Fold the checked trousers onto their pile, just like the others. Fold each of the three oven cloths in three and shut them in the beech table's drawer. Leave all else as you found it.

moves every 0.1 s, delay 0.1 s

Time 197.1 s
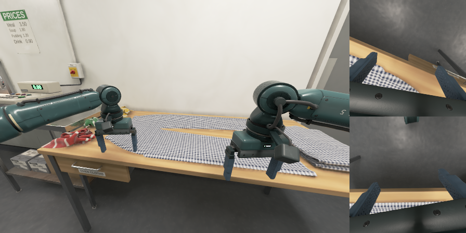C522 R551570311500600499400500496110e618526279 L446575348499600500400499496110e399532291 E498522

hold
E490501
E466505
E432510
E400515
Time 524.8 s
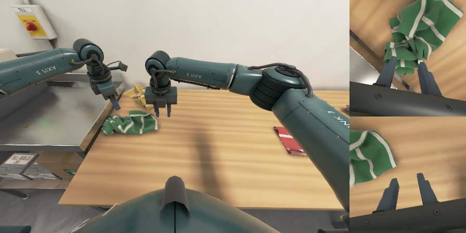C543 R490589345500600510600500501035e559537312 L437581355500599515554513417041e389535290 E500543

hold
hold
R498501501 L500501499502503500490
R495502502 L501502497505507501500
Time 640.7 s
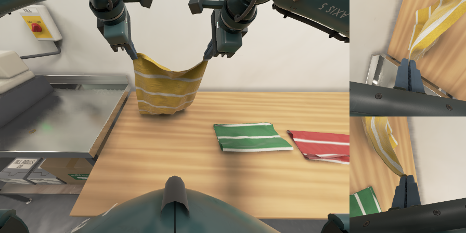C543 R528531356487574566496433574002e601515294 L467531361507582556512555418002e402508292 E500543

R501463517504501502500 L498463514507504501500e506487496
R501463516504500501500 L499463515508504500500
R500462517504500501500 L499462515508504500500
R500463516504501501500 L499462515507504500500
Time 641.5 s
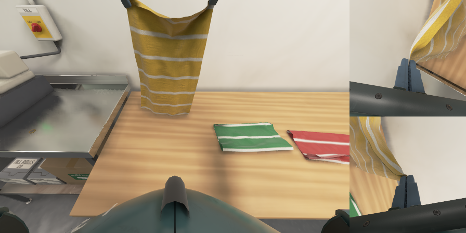C543 R528499370486567573500426568002e589503295 L466498373514569571501571430002e410499291 E500543

R500480508 L501480509504502500500
R500489505 L500490505503501500500
L500496502
hold
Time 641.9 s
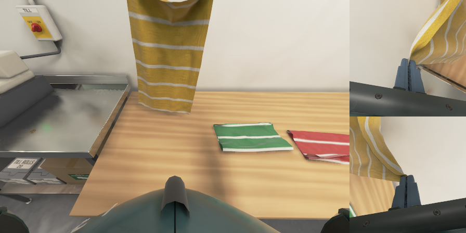C543 R528491374486566574501425566002e584499295 L466491376516566574499575434003e414497292 E500543

hold
hold
hold
hold
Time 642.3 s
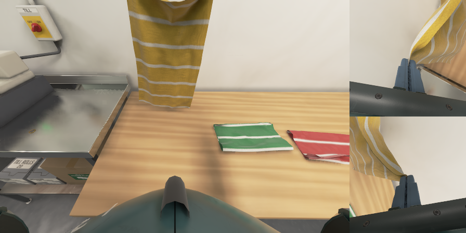C543 R528491374486565574501425566002e584499295 L466491377516565574499575434003e414497292 E500543

hold
hold
hold
hold
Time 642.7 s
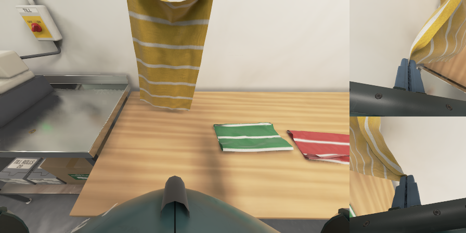C543 R528491374486565574501425566002e584499295 L466491377515565574499575434003e414497292 E500543

hold
hold
hold
hold
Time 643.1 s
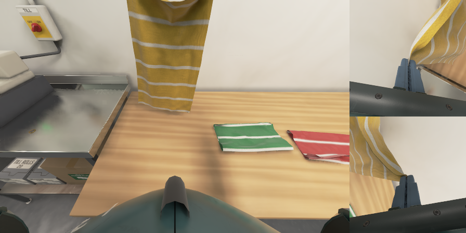C543 R528491374486565574501425566002e584499295 L466491377515565574499575434003e414497292 E500543

hold
hold
hold
hold
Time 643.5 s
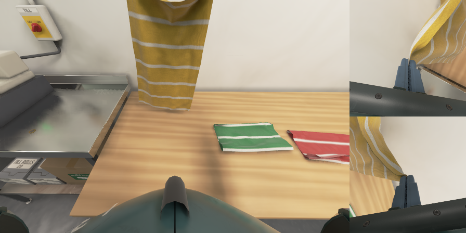C543 R528491374486565574501425566002e584499295 L466491377515565574499575434003e414497292 E500543

hold
hold
hold
hold
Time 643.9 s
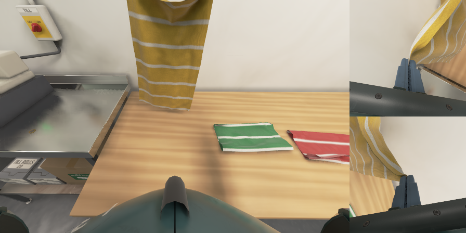C543 R528491374486565574501425566002e584499295 L466491377515565574499575434003e414497292 E500543

hold
hold
hold
hold
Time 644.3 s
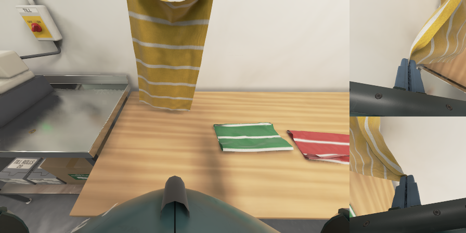C543 R528491374486565574501425566002e584499295 L466491377515565574499575434003e414497292 E500543

hold
hold
hold
hold
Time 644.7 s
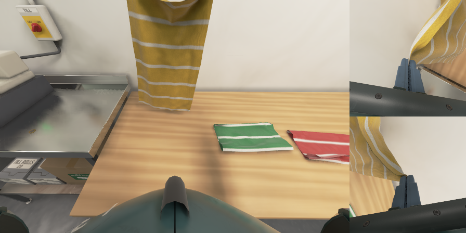C543 R528491374486565574501425566002e584499295 L466491377515565574499575434003e414497292 E500543

hold
hold
hold
hold
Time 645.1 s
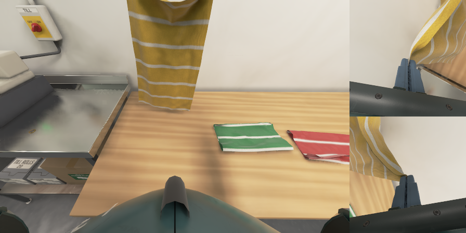C543 R528491374486565574501425566002e584499295 L466491377515565574499575434003e414497292 E500543

hold
hold
hold
hold
R501499501 L499501501
